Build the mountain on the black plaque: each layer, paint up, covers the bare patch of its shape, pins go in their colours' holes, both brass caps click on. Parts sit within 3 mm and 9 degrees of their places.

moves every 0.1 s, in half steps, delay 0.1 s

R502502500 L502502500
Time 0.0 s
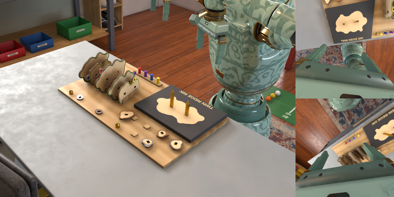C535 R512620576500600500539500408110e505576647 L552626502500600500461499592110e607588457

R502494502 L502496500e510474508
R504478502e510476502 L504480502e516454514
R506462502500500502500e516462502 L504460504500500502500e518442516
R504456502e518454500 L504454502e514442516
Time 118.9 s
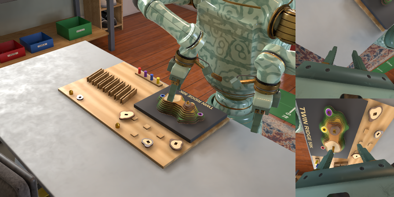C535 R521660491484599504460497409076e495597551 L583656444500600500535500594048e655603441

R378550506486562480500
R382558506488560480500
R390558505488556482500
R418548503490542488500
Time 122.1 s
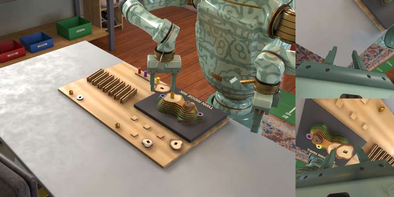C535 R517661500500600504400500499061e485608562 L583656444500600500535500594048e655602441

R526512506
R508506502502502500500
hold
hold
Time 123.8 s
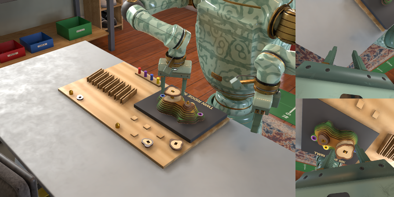C535 R524666502501600506401500513061e486612560 L583656444500600500535500594048e655602441

hold
hold
R500508502492500502500 L482508504500498500500
R500516502488500502500 L458514505500496500516
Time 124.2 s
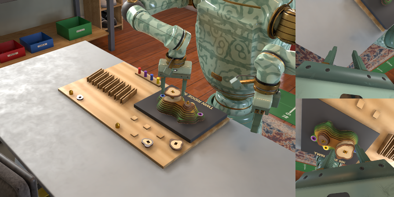C535 R525667502500600506401500513061e486613561 L583656444500600500535500594048e654602441

R500524502490500500500 L426524511500494500500
R500528500496500498510 L398534515500492500500
R502520500 L384538516500490502500e374486476
R500506502 L378540516500488502500
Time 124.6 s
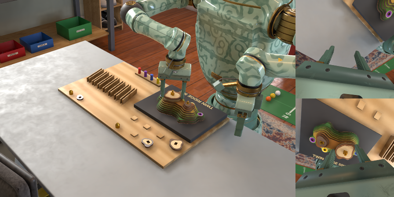C535 R525671502500600500401500513071e485617562 L566661446501600500530500595064e633601435

R500480502 L378538516498488502500
R494456508 L378538518500488502500
R476444528 L382538516500490502500
R453446553e461464555 L390538517498490502500
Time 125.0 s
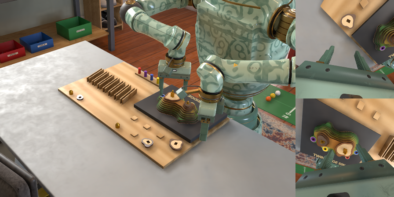C535 R524667503500600500401500513071e484614563 L543668449501600500523500597064e613602435

R429466579e451474587 L420532513498492502500
R413486597e448482613 L452524507
R409496605502500502500e454484627 L480512502
R409498607
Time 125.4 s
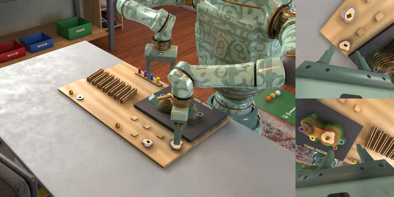C535 R510659517500600499401500513071e475609580 L526674451501600500517500598064e595606439

R407498605
R405498605
R407500607
R411500601 L500502500
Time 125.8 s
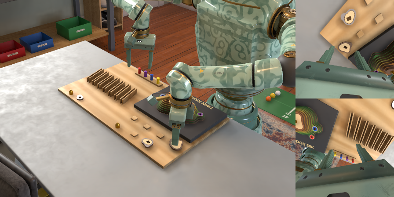C535 R491658539500600499401500513071e470607608 L525675451500600500518500598064e595606440

R429498579
R451500555
R476502528
R492502510
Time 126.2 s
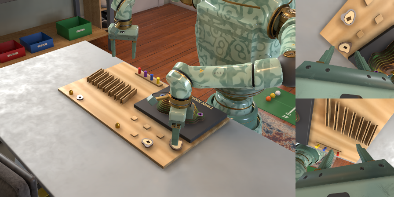C535 R477657556500600500401500513071e473605628 L525675451500600500518500598064e595606440

hold
hold
L500508500
L500518500
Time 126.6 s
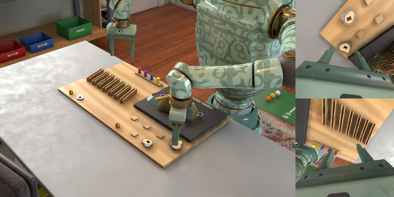C535 R475657557500600500401500513071e473605629 L525675451500600499517501598064e594606440

L502534502500498500500
L502540502
L502536500
L500526500
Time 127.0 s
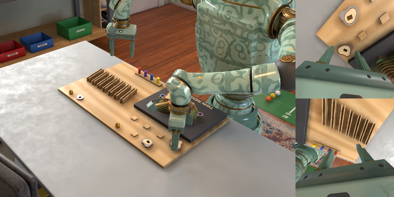C535 R475657557500600500401500513071e473605629 L525681452500600500517500599064e594609440

hold
L500506500500500500460
L502502500500500500460
L502502500500500500460
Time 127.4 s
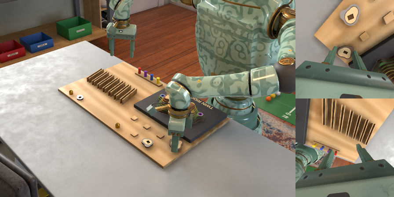C535 R475657557500600500401500513071e473605629 L525684451500600500517500599047e594611440

L500502500500500500490
L500498502500500500490
L500484508500496500490
L502466518498486502500
L501448548498466502500
